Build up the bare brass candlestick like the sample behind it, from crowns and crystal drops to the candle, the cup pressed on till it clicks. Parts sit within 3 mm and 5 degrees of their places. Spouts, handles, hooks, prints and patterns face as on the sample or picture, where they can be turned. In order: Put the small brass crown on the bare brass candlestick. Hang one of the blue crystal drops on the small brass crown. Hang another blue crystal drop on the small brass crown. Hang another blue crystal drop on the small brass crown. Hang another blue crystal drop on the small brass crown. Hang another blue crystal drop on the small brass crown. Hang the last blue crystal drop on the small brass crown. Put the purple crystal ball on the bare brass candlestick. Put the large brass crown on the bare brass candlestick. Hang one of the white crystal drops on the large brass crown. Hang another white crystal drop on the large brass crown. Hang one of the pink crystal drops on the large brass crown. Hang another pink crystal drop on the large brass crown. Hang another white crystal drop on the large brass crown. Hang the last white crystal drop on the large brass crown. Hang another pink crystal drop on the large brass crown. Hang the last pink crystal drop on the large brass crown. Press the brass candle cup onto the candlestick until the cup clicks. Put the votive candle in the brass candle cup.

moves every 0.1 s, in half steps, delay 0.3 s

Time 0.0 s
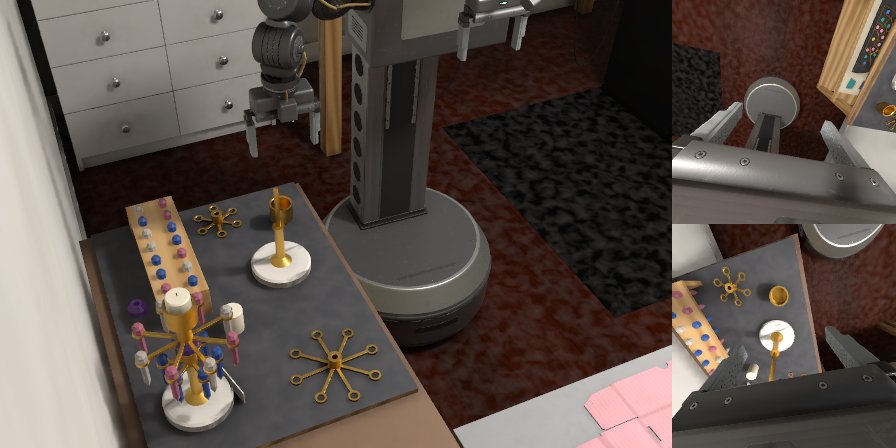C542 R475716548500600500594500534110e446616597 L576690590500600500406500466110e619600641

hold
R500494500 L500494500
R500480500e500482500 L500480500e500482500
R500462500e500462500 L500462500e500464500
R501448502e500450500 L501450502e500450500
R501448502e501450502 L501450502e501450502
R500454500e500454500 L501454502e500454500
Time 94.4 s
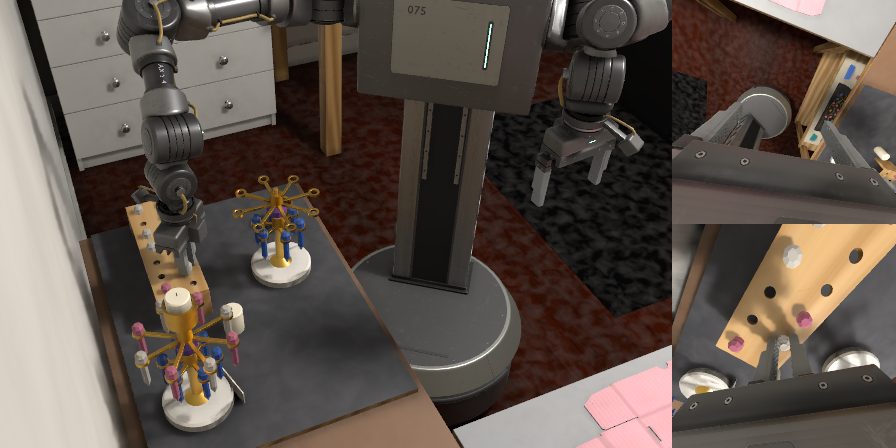C542 R429755505500600500530500595017e417656558 L595701496500600500411500454110e652609513

R500446500
R500412500
R502392501
R507380503
R516380502
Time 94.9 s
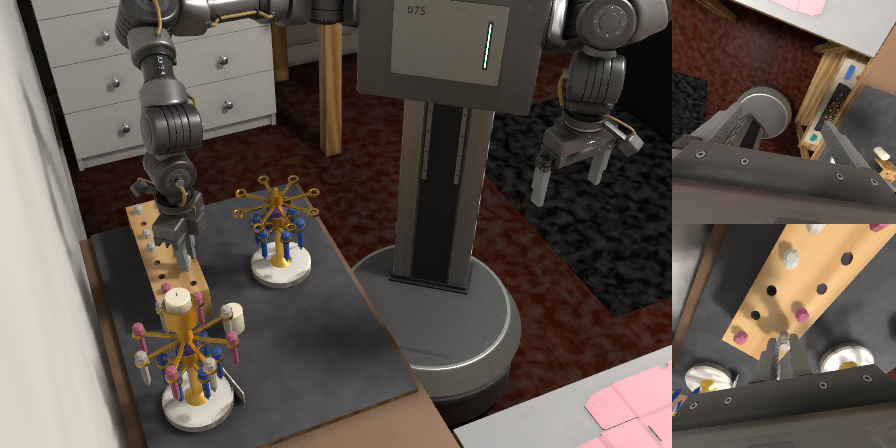C542 R429746505500600500530500595017e417651560 L595701496500600500411500454110e652609513

R538390506e522424509
R563404509e531422503
R588428512e535428498
R603448516e538442491
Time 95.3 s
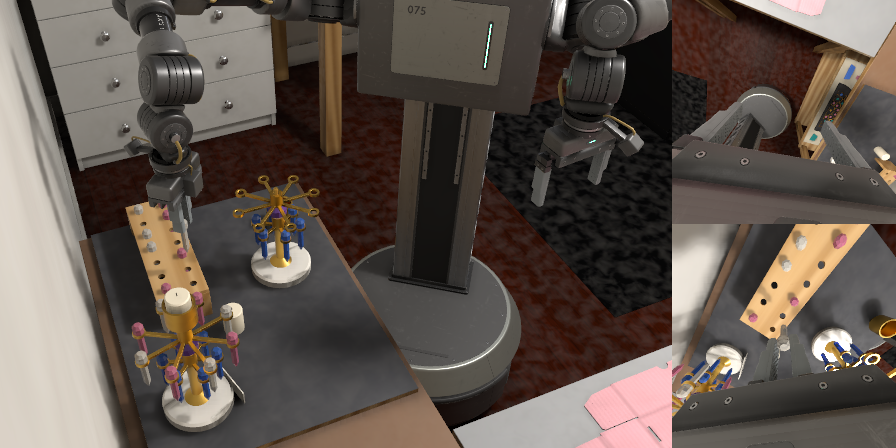C542 R432723506500600499530501595017e419638564 L595701496500600500411500454110e651609513

R613466517e539456483
R616476521e536470479
R616480531e531476480
R610480542e530476483
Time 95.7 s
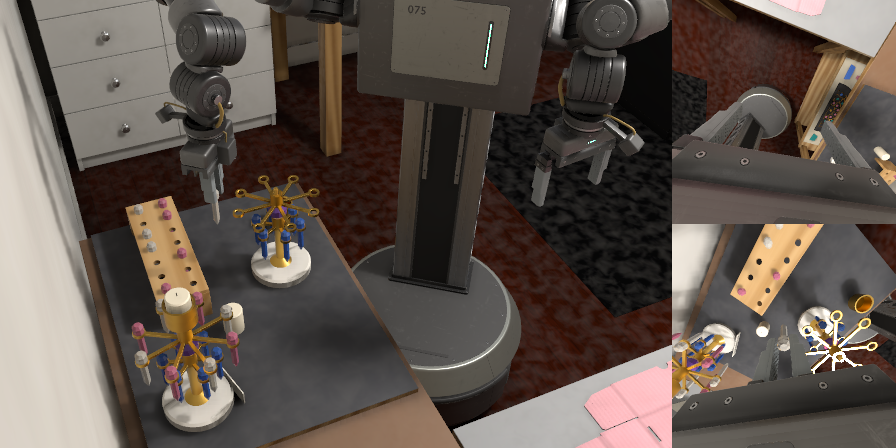C542 R451711509499600499530501595017e426626563 L595701496500600500411500454110e651609513

R603480556e525476490
R599482567e524474494
R589492574e524480494
R577506572e524486488
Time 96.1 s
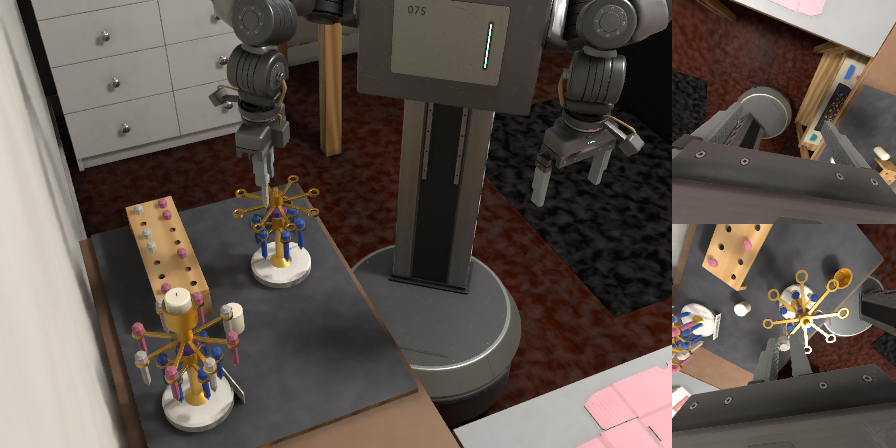C542 R473707516499600499530501595017e432621559 L595701496500600500411500454110e651609513

R552524550
R527534525
R511528506
R502514501501502498500
